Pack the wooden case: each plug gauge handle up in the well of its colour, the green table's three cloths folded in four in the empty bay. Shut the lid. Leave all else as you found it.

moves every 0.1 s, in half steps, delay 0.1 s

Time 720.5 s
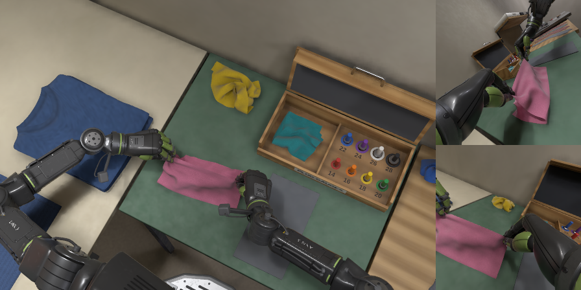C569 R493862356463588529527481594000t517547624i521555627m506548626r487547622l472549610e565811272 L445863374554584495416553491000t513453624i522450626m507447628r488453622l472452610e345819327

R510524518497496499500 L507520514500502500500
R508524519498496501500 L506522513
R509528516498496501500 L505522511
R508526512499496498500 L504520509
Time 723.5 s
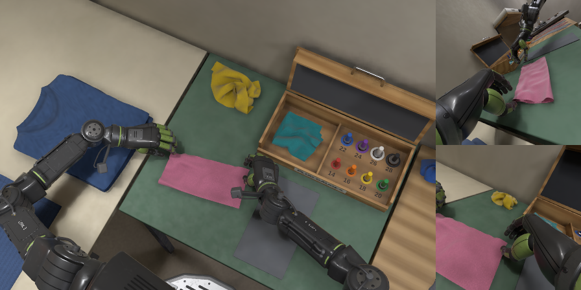C569 R498871367462590522520484597026t515527624i521567625m504567625r487568622l472570609e561809278 L441870382553585494415552493027t515474624i521432625m504432625r488432622l472431609e350826328

R506470491500488493500 L473476504501502502500e488480503
R505472489499486491500 L477472501501504502500
R503474491498484489500 L478468500502506503500
R503474491498482489500 L480468499503506505500
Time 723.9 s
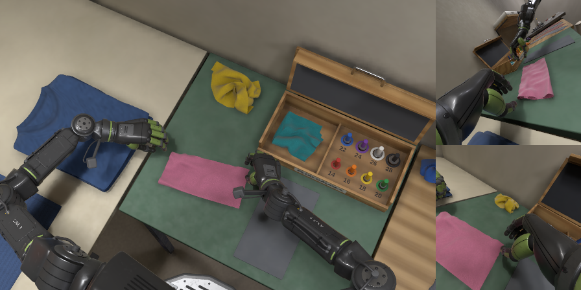C569 R500865366465592518510484598026t515527624i521567625m504567625r487568622l472570609e564801279 L435866383552585494414551495027t515474624i521432625m504432625r488432622l472431609e347821329

R503474491499482491500 L480468499503506505500
R503474491499482491500 L480466499503506505500
R503476491498484489500 L481468501502504503500
R502478492499486491500 L484474499502504503500
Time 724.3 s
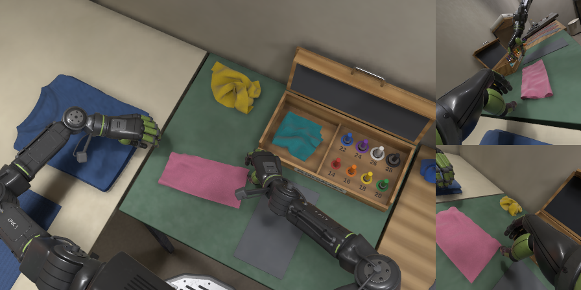C569 R500860364470594513495485599026t515527624i521567625m504567625r487568622l472570609e564791280 L430859384548587494412548500027t515474624i521432625m504432625r488432622l472431609e344816329

R502484492498490494500 L489482498
R501492494501494497500 L494488499
hold
R501498497500500500500
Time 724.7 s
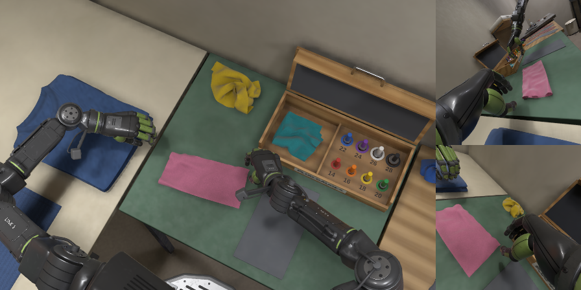C569 R501858363473596510488486598026t515527624i521567625m504567625r487568622l472570609e564784282 L428856384547588494412547502027t515474624i521432625m504432625r488432622l472431609e343813329

L502498496
Rt500495500i500504500m500504500r500504500l500504500
R496498498500496500500 L498496497
R490496500501492497500t500496500 L496494498
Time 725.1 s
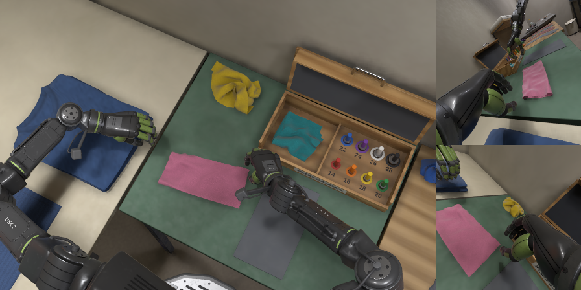C569 R500858363473596510488486598030t515525624i521569625m504569625r487570622l472572609e564784282 L428856384547588494412547502027t515474624i521432625m504432625r488432622l472431609e343813329

R482496502501488494500e480470524 L493492500501502502500
R475496503500484493500e471462532 L489492502
R471496503499480491500e463460538 L487490502
R467494505498476489500e457456539 L487486502
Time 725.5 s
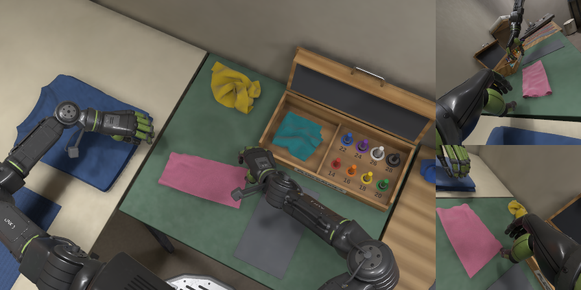C569 R497857364475597508479487597034t515522624i521571625m504571625r487572622l472574609e560779286 L426855384546588494412547503027t515474624i521432625m504432625r488432622l472431609e343812329

R467496505498476489500e451458541 L486488500502502499500
R467494505499476491500e448460538 L486488500
R465494505502476492500e449464532 L487488502501502502500
R460496505502476492500e454484532 L487488502501502502500
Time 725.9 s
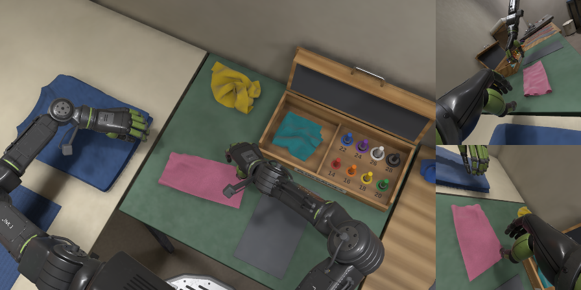C569 R489857366482598502459491591034t515522624i521571625m504571625r487572622l472574609e550770294 L423853386547588494412547504027t515474624i521432625m504432625r488432622l472431609e342810329

R458498507502476492500e476514521 L487488502
R457500505502474492500e495544513 L485488503502502499500
R459504504502474492500e500558510 L487488502
R459504504503474493500e493556512 L487486502
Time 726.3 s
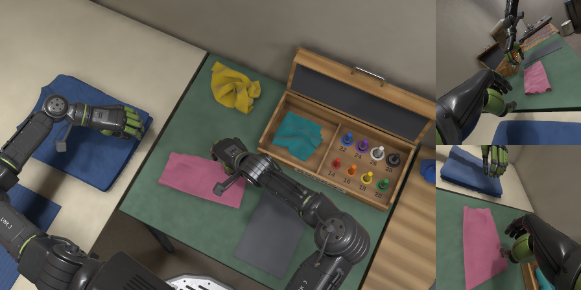C569 R480857367488599500442493581034t515522624i521571625m504571625r487572622l472574609e545771299 L419851387547588494412547506027t515474624i521432625m504432625r488432622l472431609e341809329

R456506503502474496500 L487488502
R453506506502474496500 L484488501501502502500
R451508507504474495500 L486488500
R448510506505474497500 L487486502502502499500
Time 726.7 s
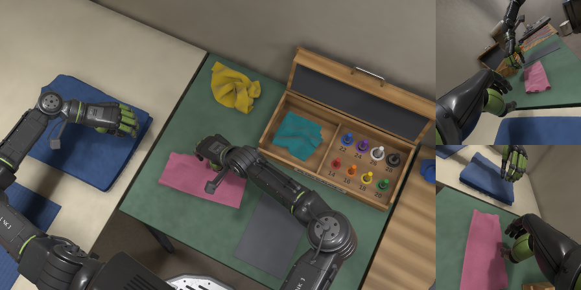C569 R470859369492600499427495568034t515522624i521571625m504571625r487572622l472574609e541782302 L416849388546589494412546507027t515474624i521432625m504432625r488432622l472431609e341808329

R448510506505476497500 L487488502502502499500
R450510508504476499500 L487488502
R451512507506476501500 L487486502
R453518506504478502500 L487488502503502501500
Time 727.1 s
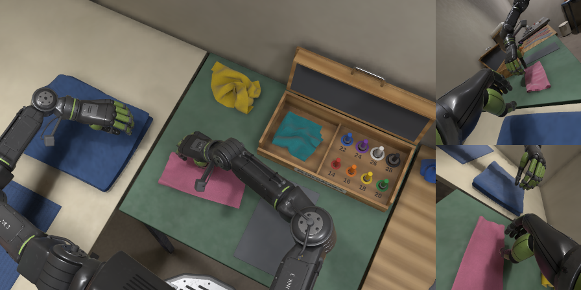C569 R458862372494600501415494553034t515522624i521571625m504571625r487572622l472574609e533791306 L413847389547588494412547508027t515474624i521432625m504432625r488432622l472431609e340807329

R456524506505480504500e454558507 L486488500
R460528508505480504500e452564501 L486488500
R467530505505484504500e454560500 L487490502500502500500
R473528504505488507500 L490490500
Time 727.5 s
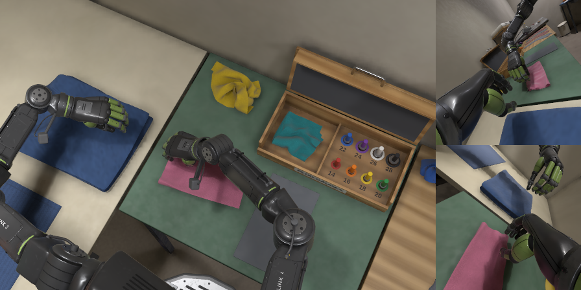C569 R449867374491600503408491539034t515522624i521571625m504571625r487572622l472574609e524803308 L410845390546588495412547509027t515474624i521432625m504432625r488432622l472431609e340805329

R481520504505492507500 L493492497
R488512501502494503500 L496492498
R493504497501498502500
L499496498
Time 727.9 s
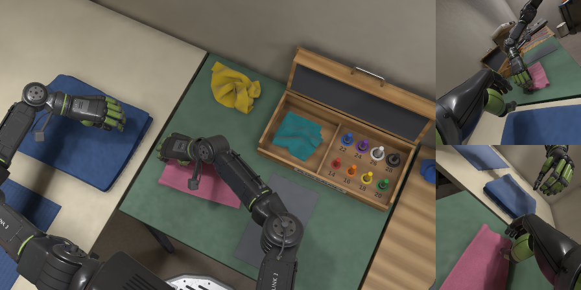C569 R445872375487599504407487533034t515522624i521571625m504571625r487572622l472574609e518810308 L408844391546588494412547510027t515474624i521432625m504432625r488432622l472431609e340805329

R501498497 L501498497
hold
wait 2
R501504497
R501510497
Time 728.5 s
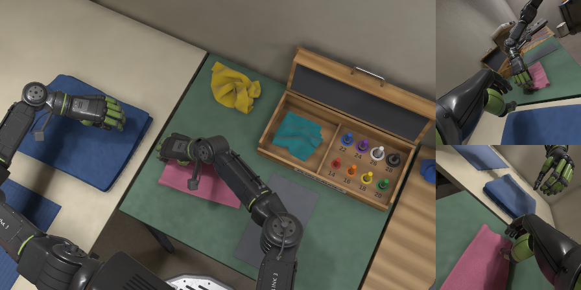C569 R445872375487599504407486533034t515522624i521571625m504571625r487572622l472574609e517810308 L408844391546588494412547510027t515474624i521432625m504432625r488432622l472431609e340805329

R501514497
R501512497
R501506497
hold
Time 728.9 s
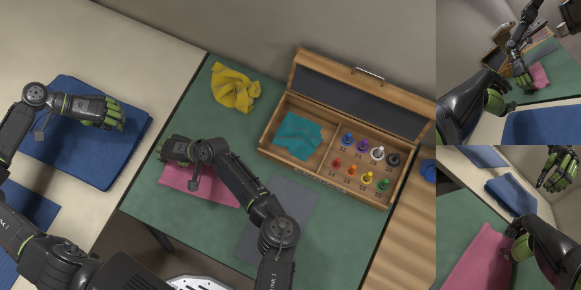C569 R444875375487599504407486533034t515522624i521571625m504571625r487572622l472574609e516812307 L408844391546588494412547510027t515474624i521432625m504432625r488432622l472431609e340805329

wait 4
R502496496
hold
hold
hold
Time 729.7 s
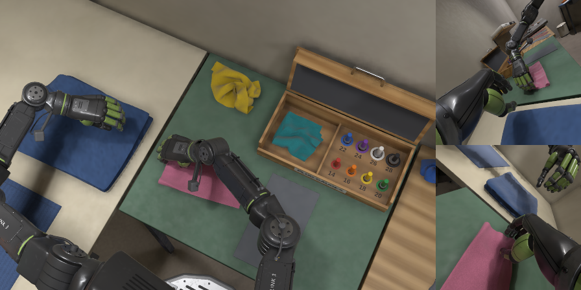C569 R445875375487599504407486533034t515522624i521571625m504571625r487572622l472574609e516813307 L408844391546588494412547510027t515474624i521432625m504432625r488432622l472431609e340805329

R501498497
R501500497
R502504496
R502506496
R501506497
R501506497
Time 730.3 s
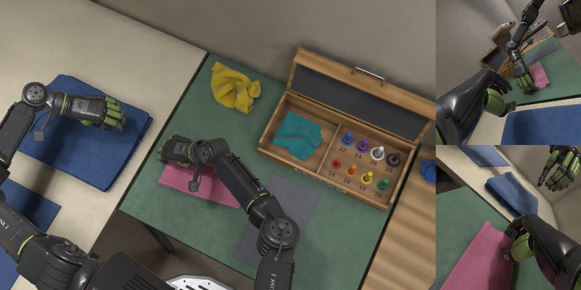C569 R445877375487599504407486533034t515522624i521571625m504571625r487572622l472574609e516813307 L408844391546588494412547510027t515474624i521432625m504432625r488432622l472431609e340805329

R501504497
R501498497
hold
hold
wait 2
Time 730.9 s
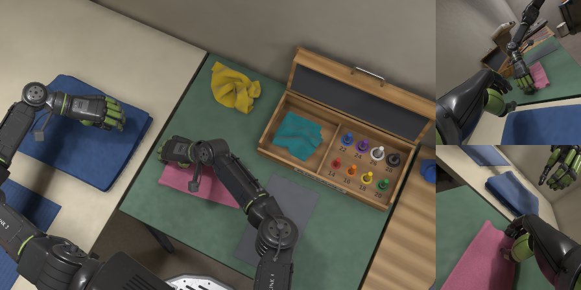C569 R444877375487599504407486533034t515522624i521571625m504571625r487572622l472574609e515814307 L408844391546588494412547510027t515474624i521432625m504432625r488432622l472431609e340805329

R502498496
hold
R502498496
R505498497
R507498495
R508498494
R508498494t501499501
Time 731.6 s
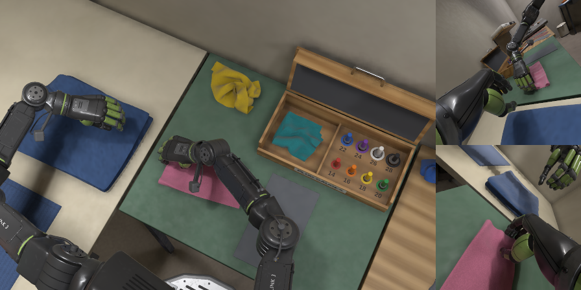C569 R445877375487599504407486533034t515523624i521571625m504571625r487572622l472574609e516814307 L408844391546588494412547510027t515474624i521432625m504432625r488432622l472431609e340805329

R505496494
R505496494
R507498495
R507498495t500499500
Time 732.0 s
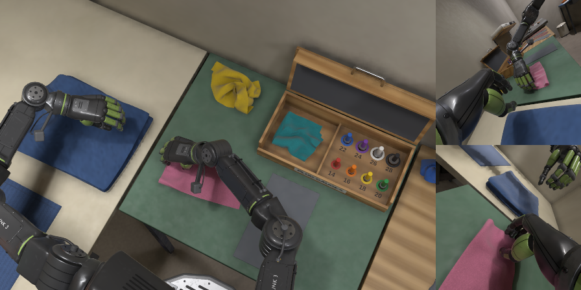C569 R446877374487599504407486533034t515523625i521571625m504571625r487572622l472574609e517814306 L408844391546588494412547510027t515474624i521432625m504432625r488432622l472431609e340805329

hold
hold
Rt499498500
R499500498499500496500
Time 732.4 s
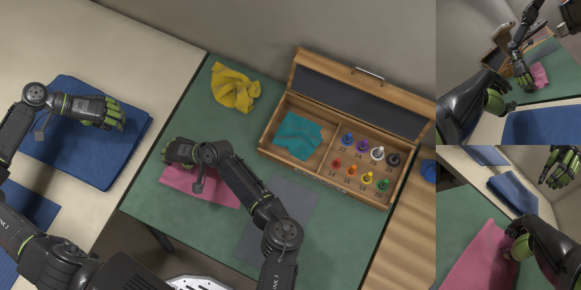C569 R447877374487599504407486533034t516523625i521571625m504571625r487572622l472574609e518814306 L408844391546588494412547510027t515474624i521432625m504432625r488432622l472431609e340805329

R498500497496500491500
R498500497497500488500
R499500498497500488500
R499500498497500488500
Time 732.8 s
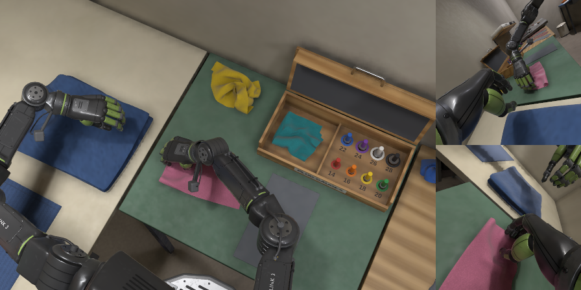C569 R447878374494600502406494534035t515522625i521571625m504571625r487572622l472574609e515812307 L408844391546588494412547510027t515474624i521432625m504432625r488432622l472431609e340805329

R499500498496500491500
R499498496498500494500t500499499
R501498497
hold
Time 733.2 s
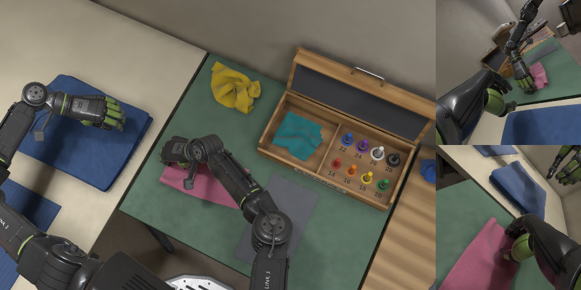C569 R447878374500600499406500534035t515521624i521571625m504571625r487572622l472574609e512810309 L408844391546588494412547510027t515474624i521432625m504432625r488432622l472431609e340805329

Rt500501500
Rt500503500i500499500r500495500l500495500
Rt501507500i500497500m500498500
R499500496t501511498i499495499m500497499r500495500
Rt501508498r500497500l501497500
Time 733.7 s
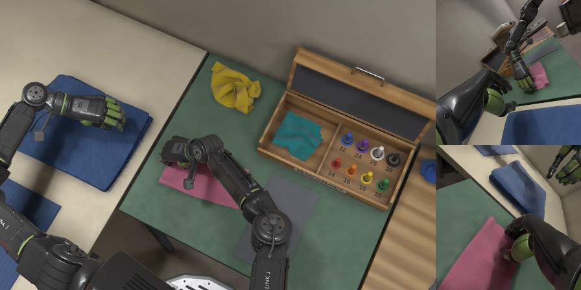C569 R447878374500600500406500534032t515524624i521570625m504571625r487568622l472570609e512810309 L408844391546588494412547510027t515474624i521432625m504432625r488432622l472431609e340805329

R502502496t500504500i500497500m500497500r500497500l501497500
R502504496t499498501i500500501m500499501
R502506496t499496502r500498500
Ri500500501m500499500r500497500l500497500
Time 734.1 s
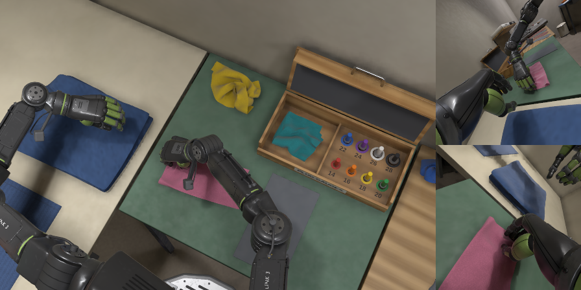C569 R446879374500600500406500534021t516531623i521566625m504568625r487565622l473567609e512810309 L408844391546588494412547510027t515474624i521432625m504432625r488432622l472431609e340805329

R505504497m500499500
Rm500498500l500497500
Rt499498500r500498500
Ri501500500
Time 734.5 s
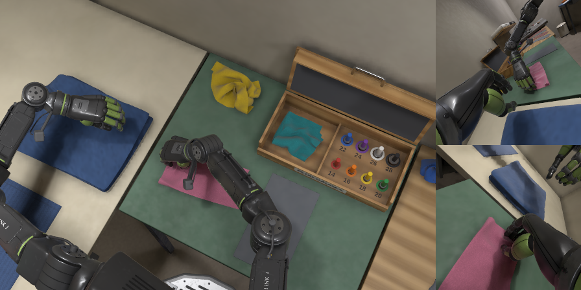C569 R446878374500600500406500534021t516530624i521565625m504566625r487562622l473563609e511810309 L408844391546588494412547510027t515474624i521432625m504432625r488432622l472431609e340805329

Rm500499500l500499500
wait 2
R504500495502500506500
R505500494503498512500
R505500494505498514500i499500500
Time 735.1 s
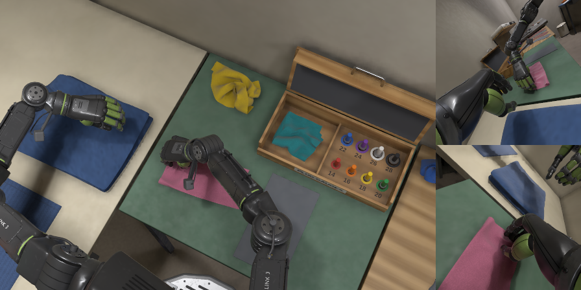C569 R446878374498600500406498534021t515529623i522566625m504565625r487560622l473562609e512811308 L408844391546588494412547510027t515474624i521432625m504432625r488432622l472431609e340805329

R505500494505500514500
R504500495t500498501
hold
hold
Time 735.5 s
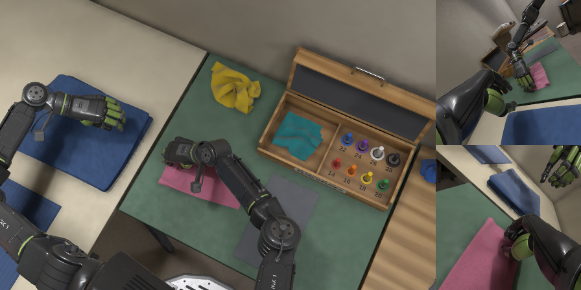C569 R447878374489599503406489533020t515530623i521566625m504565625r487560622l473562609e516814306 L408844391546588494412547510027t515474624i521432625m504432625r488432622l472431609e340805329

Rm500501500r500501500l500501501
Rt500495500i500503500m500503500r500505500l500505501
R504502495t500493500i500505500m500506500r500510500l500510500
Rt500493501i500506500m500506500r500510500
Rt500492501r500507500l500507500
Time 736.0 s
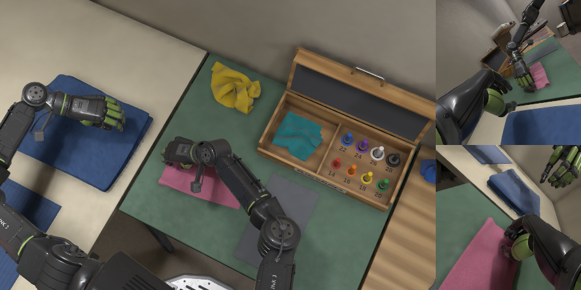C569 R447878374489599503406489533024t515529623i521568625m504568625r487565622l473567610e516814306 L408844391546588494412547510027t515474624i521432625m504432625r488432622l472431609e340805329

Rt500491501l500504500
Rt500491501
Rt500491502
Rt500491502
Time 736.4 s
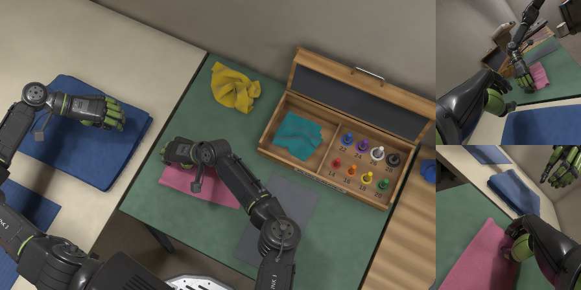C569 R447878374489599503406489533032t515525623i521572625m504572625r487572622l473574609e516814306 L408844391546588494412547510027t515474624i521432625m504432625r488432622l472431609e340805329

hold
R507504495t500492501
Rt500492501
hold
Rt500492501
Rt500491501
R504506495501500497500
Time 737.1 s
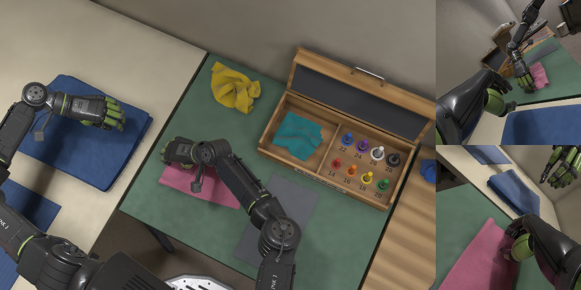C569 R447878374489599503406489533034t515523624i521572625m504572625r487572622l473574609e516814306 L408844391546588494412547510027t515474624i521432625m504432625r488432622l472431609e340805329

R502506496498500494500
R502506496496500491500
R502508496497500488500
R503508498497500488500
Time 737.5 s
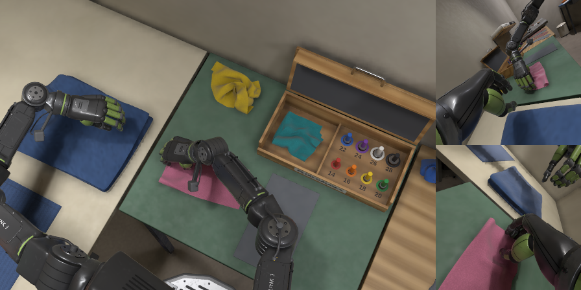C569 R447878374494600501406494533036t515521624i521572625m504572625r487572622l473574609e515813307 L408844391546588494412547510027t515474624i521432625m504432625r488432622l472431609e340805329

R503508498497500488500
R505506497498500489500
Rt500494501
R507506495499500498500t501500500r500497500l500496500
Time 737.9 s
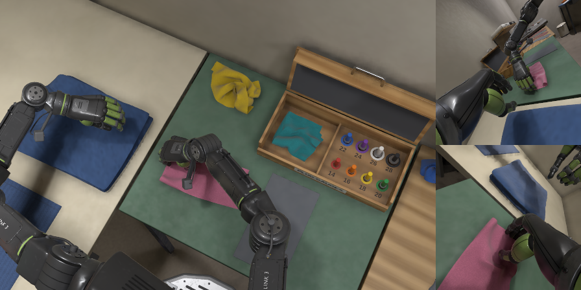C569 R447878374502600499406502533041t515516625i521572625m504572625r487572622l473575609e511810309 L408844391546588494412547510027t515474624i521432625m504432625r488432622l472431609e340805329

Rt500510499i500497500m500499500r500495500l500495500
Rt501517497i500494499m500498500l500495500
Rt501519496i500491498m500497499
Rt501512498i500492499m500497500r500498500l500498500
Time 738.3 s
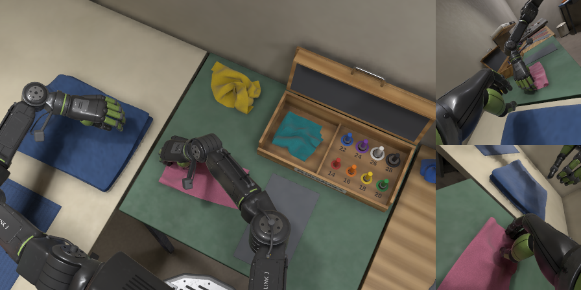C569 R447878374501600499406502533029t516527624i521572625m504571625r487567622l472570609e511810309 L408844391546588494412547510027t515474624i521432625m504432625r488432622l472431609e340805329

Rt500502500i500495500r500498500l500498500
Rt499497501i500499501r500497500l500497500
R507504495t499496501m500498500r500497500l500496500
Rt499496501m500498500r500497500
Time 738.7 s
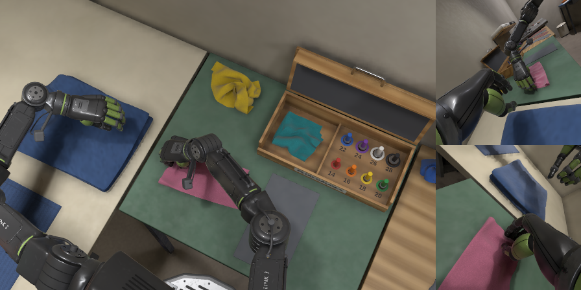C569 R447878374501600499406502533020t516532623i521566625m504569625r487565622l472567609e511810309 L408844391546588494412547510027t515474624i521432625m504432625r488432622l472431609e340805329

hold
Rl500499500
Rt500498500r500499500
Rt500499500m500499500
R507504495t501510498i500494499m500497500
R508504494t502523493i500487497m500493499
R510504493t504532486i499481494m500491497l500499500
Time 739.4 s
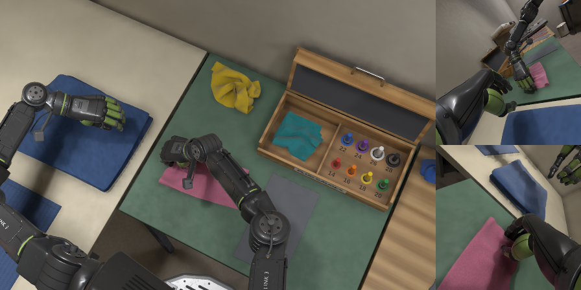C569 R447878374501600499406502533021t515530623i521566625m504566625r487562622l472564609e511810309 L408844391546588494412547510027t515474624i521432625m504432625r488432622l472431609e340805329

R510504493t503526488i499483494m500491497r500498500l500497500
R508502494500500500500m500493497r500496500l500496500
Rt503516492i500486495m501495499
R507504495t503517492i500484495m501495499r500496500l500497500
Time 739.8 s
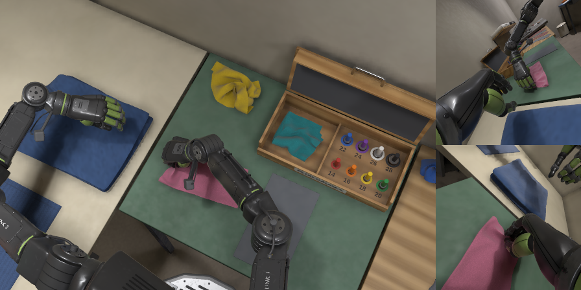C569 R448879374502600499406502533000t516547618i520559623m504558622r487560622l472561609e512810309 L408844391546588494412547510027t515474624i521432625m504432625r488432622l472431609e340805329

R508504494t503517491m501495499
R510504493t503518491i499483494m500494498r500497500l500497500
R510506493t503519490i499482493m500493498r500497500l500497500
Ri499481493
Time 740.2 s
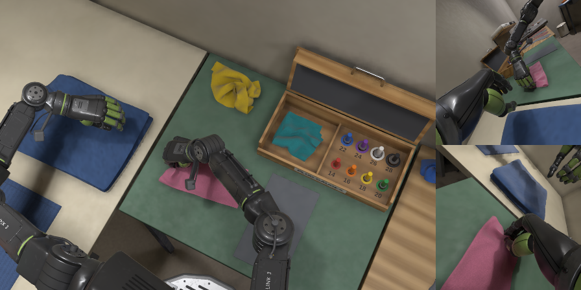C569 R448879374501600499406501533000t516548619i521559625m505556623r487556622l472558609e513810309 L408844391546588494412547510027t515474624i521432625m504432625r488432622l472431609e340805329

R508504494m500493498r500498500l501498500
Rt503520489i499480492m500493497r500498500
Ri499480492m500493497l500498500
Ri499479492m501493497r500498500l500498500
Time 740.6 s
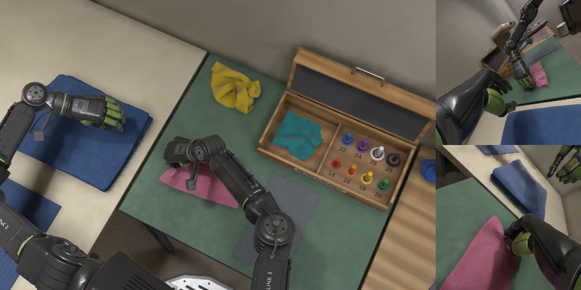C569 R449878374501600499406501533000t516549619i521559625m504554624r487553622l473555609e513810308 L408844391546588494412547510027t515474624i521432625m504432625r488432622l472431609e340805329

Rt503521489
Rm501493497
Rr500499500l500499500
Rt501521488m500492497
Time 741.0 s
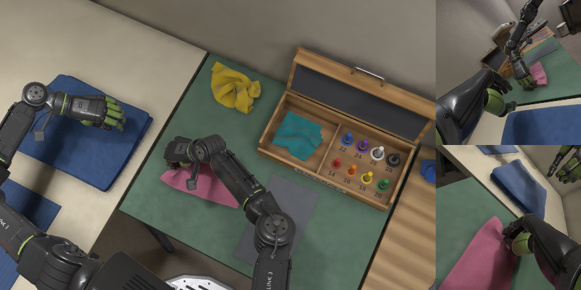C569 R449878374501600499406501534000t518549620i526557625m505553624r487551622l472554609e513810308 L408844391546588494412547510027t515474624i521432625m504432625r488432622l472431609e340805329

Rt501522488r500499500l500499500
Rl500499500
Ri493480491m500493496r500499500
Rr500499500l500499500
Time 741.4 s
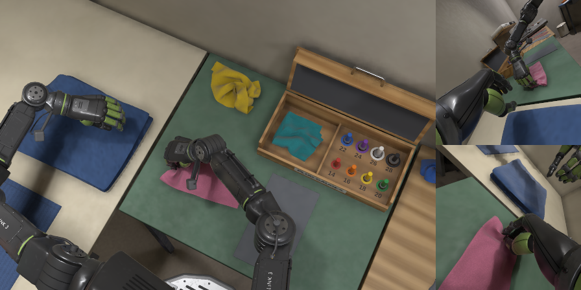C569 R449878374501600499406501534000t519550620i526557626m504552624r487550622l472552609e514810308 L408844391546588494412547510027t515474624i521432625m504432625r488432622l472431609e340805329

Rt501522487
Ri491481492m501494497r500499500l500499500
hold
hold
hold
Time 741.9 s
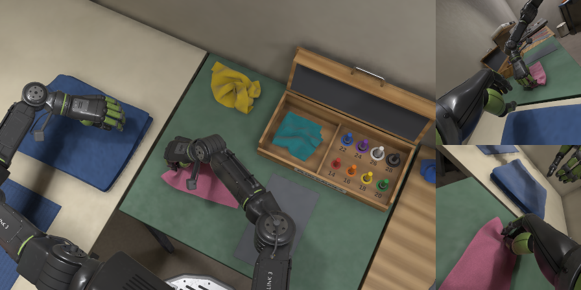C569 R449878374501600499406502534000t519550620i529555625m504550623r487549622l472551609e513810308 L408844391546588494412547510027t515474624i521432625m504432625r488432622l472431609e340805329

R501494494500500500500t500523487
R504492492i490481492
R505488494r500499500l500499500
R504484495m501493497
R502482496t501522487
